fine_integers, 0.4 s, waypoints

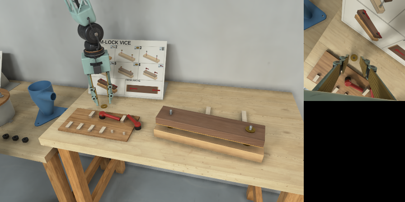R 449 546 864, 0 0 -100, 87 50 0, 48. Camera 975 -330 1490, -25 80 -55, 96 27 -4
44862,54645,86445,15709,27160,-43,4776

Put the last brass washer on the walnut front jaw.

44755,54472,84371,15722,27190,-38,4775
